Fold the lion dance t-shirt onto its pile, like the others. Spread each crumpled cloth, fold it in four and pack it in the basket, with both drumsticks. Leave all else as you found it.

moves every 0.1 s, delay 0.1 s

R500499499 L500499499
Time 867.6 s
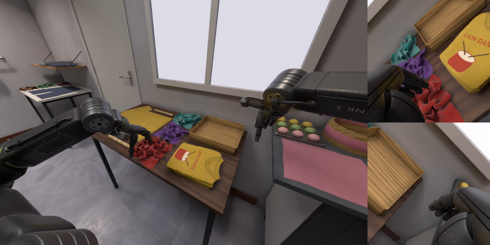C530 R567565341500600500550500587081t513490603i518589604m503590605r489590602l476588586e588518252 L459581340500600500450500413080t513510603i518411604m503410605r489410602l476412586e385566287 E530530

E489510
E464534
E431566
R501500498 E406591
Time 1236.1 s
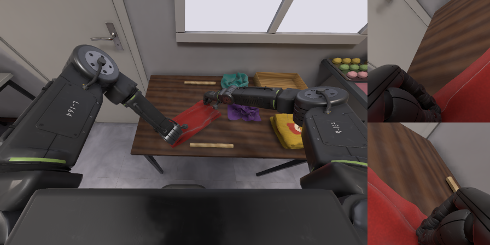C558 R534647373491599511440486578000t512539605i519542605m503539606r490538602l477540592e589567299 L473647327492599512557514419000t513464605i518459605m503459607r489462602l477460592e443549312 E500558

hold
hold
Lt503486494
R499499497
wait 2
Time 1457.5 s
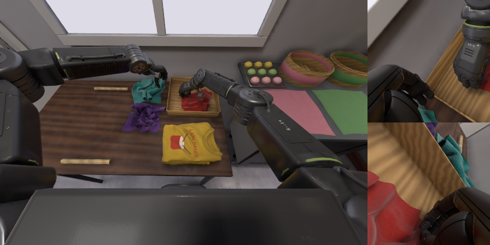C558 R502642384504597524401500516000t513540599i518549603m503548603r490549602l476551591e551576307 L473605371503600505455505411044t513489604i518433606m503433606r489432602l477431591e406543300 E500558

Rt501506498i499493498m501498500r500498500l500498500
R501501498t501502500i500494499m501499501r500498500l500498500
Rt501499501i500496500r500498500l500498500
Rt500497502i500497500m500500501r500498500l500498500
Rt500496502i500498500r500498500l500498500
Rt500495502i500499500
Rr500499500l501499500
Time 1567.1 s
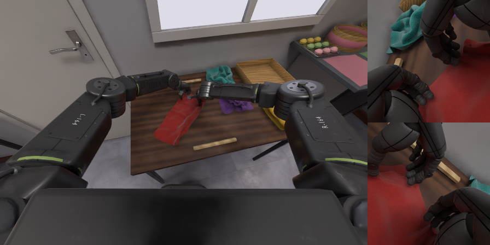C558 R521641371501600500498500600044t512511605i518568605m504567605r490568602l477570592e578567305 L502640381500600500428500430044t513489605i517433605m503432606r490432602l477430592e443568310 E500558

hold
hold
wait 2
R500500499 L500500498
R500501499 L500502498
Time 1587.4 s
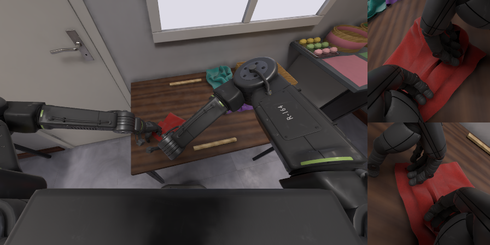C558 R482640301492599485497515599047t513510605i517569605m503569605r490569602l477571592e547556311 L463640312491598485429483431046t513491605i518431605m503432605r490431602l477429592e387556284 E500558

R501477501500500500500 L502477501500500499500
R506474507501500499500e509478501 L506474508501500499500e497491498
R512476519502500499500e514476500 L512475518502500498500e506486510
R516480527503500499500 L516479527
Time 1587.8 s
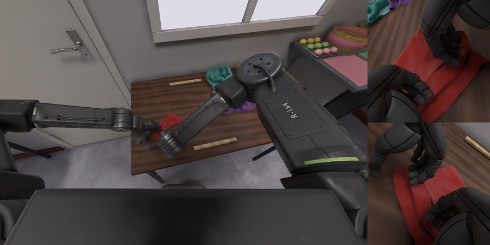C558 R482636301492598485497515599046t513510605i517569605m503569605r490569602l477571592e548552312 L463636312492599485429484431046t513491605i518431605m503432605r490431602l477429592e386554283 E500558

R519487532 L519487532502500499500
R519494533 L519494533
R518500530 L517500530
R515504525 L515503525
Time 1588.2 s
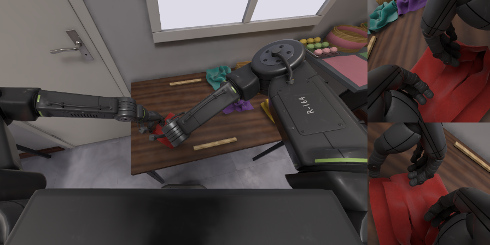C558 R487630310493599487497513599046t513510605i517569605m503569605r490569602l477571592e554546311 L468630321493599487429486431046t513491605i518431605m503432605r490431602l477429592e391550288 E500558

R510504517 L510504517
hold
R503501503
hold
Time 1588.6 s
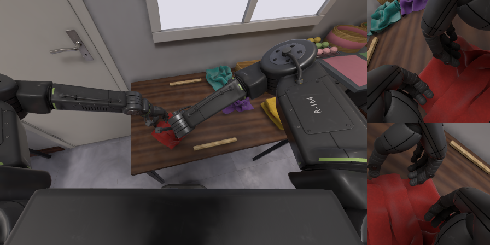C558 R491631317493599487497513599046t513510605i517569605m503569605r490569602l477571592e559546311 L471631328493599487429486431046t513491605i518431605m503432605r490431602l477429592e395550293 E500558

hold
hold
R504498498501500499500 L502499500502500500500t500493500i500506500m500505500r500506500l500505500
R507497497501499498500 L504499502503499500500t500488500i500511500m500511500r500511500l500511500
R511495495502499497500e501492499 L506500503505498499500t500487500i500512500m500512500r500512500l500511500
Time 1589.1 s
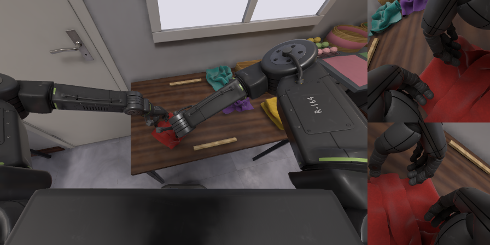C558 R491631317493599488497512599046t513510605i517569605m503569605r490569602l477571592e559546311 L472631328493599488429487431040t513487605i517434605m503434605r490434602l477432592e395551293 E500558

R513494494502498497500 L507501504506498499500t500489500i500512500m500512500r500512500l500511500
R516494494503498496500 L508501504506497499500t500497500i500503500m500502500r500506500l500506500
R517493494503497496500 L508501504506496498500t500494498i500504499m500501499r500505500l500506500
R519492493503497496500 L508502503505494498500t500499500i500503500m500502500r500502500l500502500
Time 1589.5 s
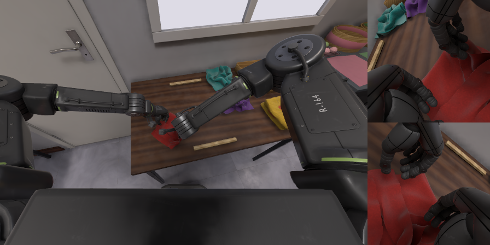C558 R495630316497599490496510599046t513510605i517569605m503569605r490569602l477571592e560544311 L474631330495600493431491429018t513476605i518446605m503445605r490447602l477444592e396553293 E500558

R521492493503497497500 L508503503505492497500t500497500i500504500m500504500r500502500l500503500
R522492494503496498500 L508504502505490497500t500498501
R522491495502496499500 L508504502505490497500t500496499i500502499m500501500r500501500
R522491495502496499500e522488495 L508505502504490497500t501488496i500506498m500503499
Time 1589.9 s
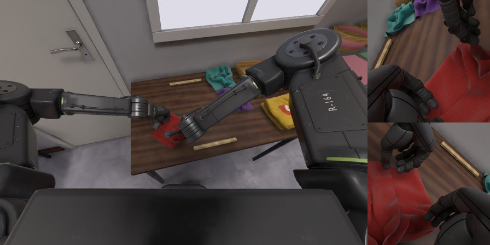C558 R501627314500600493492507599046t513510605i517569605m503569605r490569602l477571592e564541310 L476633331498600498437497423011t513473605i517450605m503448605r490449602l477448592e396557293 E500558

R522491496502496500500e520489493 L507506501504491497500t500498499i500501500m501500500
R522491496502496500500e523487493 L505507500503492498500t500494499i500502500m500501500
R521491497502495500500 L503509499t501491497i500504499m500502499
R520492497502496500500 L502511499501497499500t501489496i500506498m500503499
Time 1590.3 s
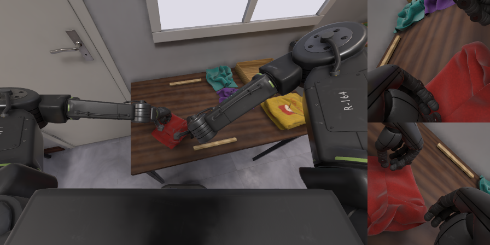C558 R508625313500600495488505599046t513510605i517569605m503569605r490569602l477571592e571538308 L478635332500600501444501417002t513466603i518453604m503449605r490449602l477448592e397561293 E500558

R518492498503496500500 L501514499t499508502i500496501m500500501
R516494498503497500500 L501515500t499510503i500496501
R513494498504498500500 L500515499
L500511499
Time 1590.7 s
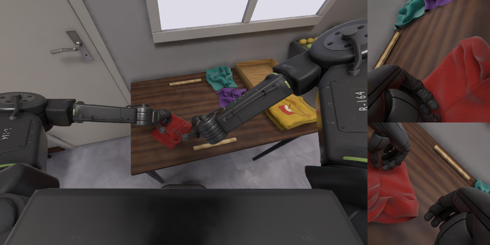C558 R513623313501600498484502599046t513510605i517569605m503569605r490569602l477571592e577536306 L478639332501600502446502416006t513469604i518451605m503450605r490449602l477448592e398565293 E500558

hold
hold
hold
hold
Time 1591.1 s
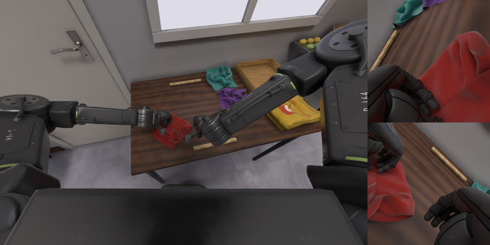C558 R515622313500600500484500599046t513510605i517569605m503569605r490569602l477571592e579536305 L478641332501600502446502416009t513471604i518450605m503450605r490449602l477448592e398567293 E500558

hold
L501500499
L501501499
hold
L500502499
hold
L500502499
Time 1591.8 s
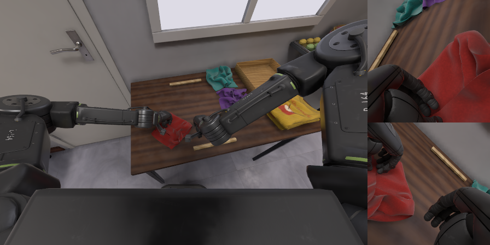C558 R515622313501600500484500599046t513510605i517569605m503569605r490569602l477571592e579536305 L478642332501600502446502416009t513471604i518450605m503450605r490449602l477448592e398567293 E500558

L500502499
hold
hold
hold
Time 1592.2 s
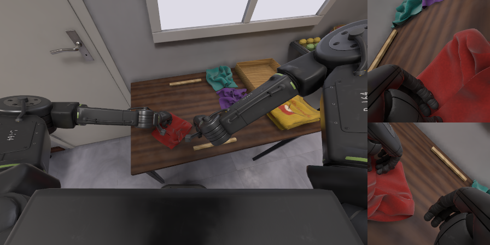C558 R515622313501600500484500599046t513510605i517569605m503569605r490569602l477571592e579536305 L478642332501600502446502416009t513471604i518450605m503450605r490449602l477448592e398568293 E500558

L500501499t500507500i500494500m500494500r500494500l500494500
L499501498t500514500i500488500m500488500r500492500l500492500
L499501497t500522500i500484500m500487500r500487500l500485500
L498501496t500528499i500483500m500482500r500485500l499482500
L498501495t501531497i500482500m500479500r500481500l500484499
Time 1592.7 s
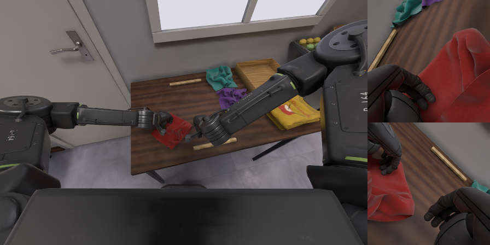C558 R515622313501600500484500599046t513510605i517569605m503569605r490569602l477571592e579536305 L478643332501600502446502416035t513485604i518436605m503438605r490439602l477436592e398568293 E500558

L497501495t501532494i500483500m500479500r500485500l500487497
L497501495t501528491i500485499m500476498r500481500l500486494
L497501495t501519492m500479497r500488500
L498501496t500500501i500495499m500484497
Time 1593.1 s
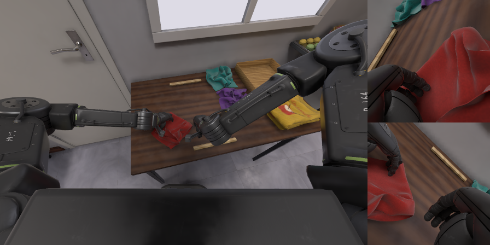C558 R515622313501600500484500599046t513510605i517569605m503569605r490569602l477571592e579536305 L477643331501600502446502416080t514522598i518415605m503411605r489416603l477417588e397568292 E500558

L498500496t499488506i500497500m500498500r500496499
L498500496t499486507i500498500m500506502
L498501495i500499500m500508502r500498500
L498501495
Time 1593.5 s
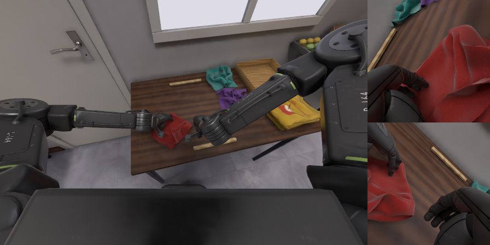C558 R515622313501600500484500599046t513510605i517569605m503569605r490569602l477571592e579536305 L477643330501600502446502416080t513515602i518411604m503405604r489411602l477413586e396568291 E500558

L498502495t500497501m500504501
L498502495m500505501
L498502495
L498502495m500505501
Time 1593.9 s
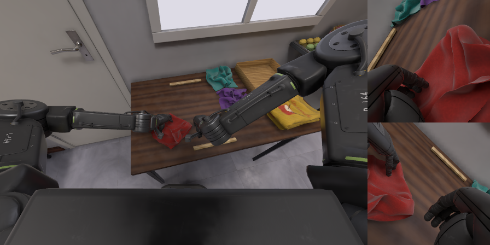C558 R515622313501600500484500599046t513510605i517569605m503569605r490569602l477571592e579536305 L476643329501600502446502416080t513511603i518411604m503408604r489410602l477413586e396569291 E500558

L497501495m500505501
L497501495m500505502
L497502495
L498502495m500505501
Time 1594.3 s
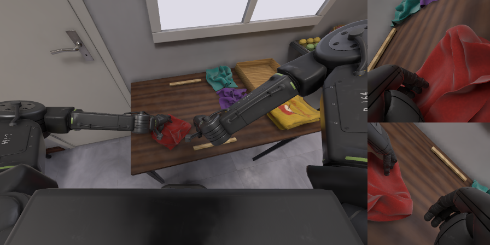C558 R515622313500600500484500599046t513510605i517569605m503569605r490569602l477571592e579536305 L475643328501600502446502416080t513510603i518411604m503410605r489410602l477413586e395569290 E500558

L498502495
L497502495
L497502495m501505501
L497501495m501504501
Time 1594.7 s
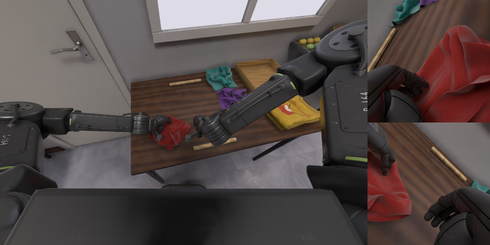C558 R515622313501600500484500599046t513510605i517569605m503569605r490569602l477571592e579536305 L475643326501600502446503416080t513510603i518411604m503411605r489410602l477413586e394569289 E500558

L497502495
L498502495
L498502495
L498501494t500501499
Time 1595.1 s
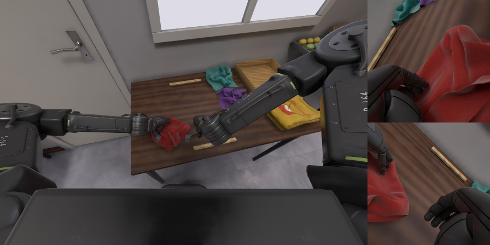C558 R515622313501600500484500599046t513510605i517569605m503569605r490569602l477571592e579536305 L474643325501600502446503416080t513510603i518411604m504411605r489410602l477413586e393569288 E500558

L497501494
Lm500503501
L498502497
Lt500499500
